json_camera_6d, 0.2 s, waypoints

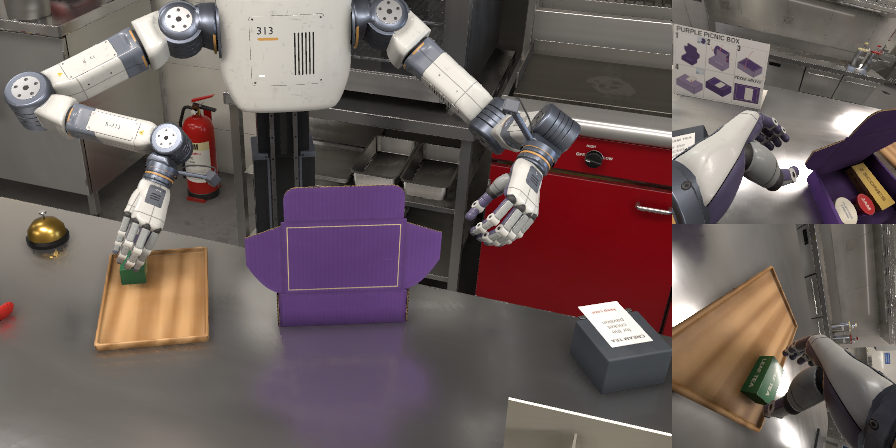R -395 52 1571, -50 78 39, 15 51 -84, 83, tips 15 0 126, 21 97 126, 4 99 126, -13 97 121, -28 97 106. L 243 -2 1379, -72 62 31, -7 -52 85, 40, tips 15 -19 124, 21 -74 125, 3 -74 125, -12 -75 122, -27 -77 110. Camera 921, 1 -86 -52
{"right": {"position": [-0.395, 0.052, 1.571], "rotation": [0.854, 0.365, 0.371, 0.147, 0.514, -0.845], "gripper": 0.083, "thumb": [0.015, 0.000, 0.126], "index": [0.021, 0.097, 0.126], "middle": [0.004, 0.099, 0.126], "ring": [-0.013, 0.097, 0.121], "little": [-0.028, 0.097, 0.106]}, "left": {"position": [0.243, -0.002, 1.379], "rotation": [-0.689, -0.594, -0.415, -0.070, -0.515, 0.854], "gripper": 0.040, "thumb": [0.015, -0.019, 0.124], "index": [0.021, -0.074, 0.125], "middle": [0.003, -0.074, 0.125], "ring": [-0.012, -0.075, 0.122], "little": [-0.027, -0.077, 0.110]}}

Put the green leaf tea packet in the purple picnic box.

{"right": {"position": [-0.394, 0.073, 1.584], "rotation": [0.856, 0.368, 0.364, 0.139, 0.514, -0.846], "gripper": 0.074, "thumb": [0.015, 0.003, 0.126], "index": [0.021, 0.094, 0.126], "middle": [0.004, 0.096, 0.126], "ring": [-0.013, 0.096, 0.121], "little": [-0.028, 0.097, 0.107]}, "left": {"position": [0.243, -0.002, 1.379], "rotation": [-0.689, -0.594, -0.415, -0.070, -0.515, 0.854], "gripper": 0.040, "thumb": [0.015, -0.019, 0.124], "index": [0.021, -0.074, 0.125], "middle": [0.004, -0.075, 0.125], "ring": [-0.012, -0.075, 0.122], "little": [-0.027, -0.077, 0.110]}}
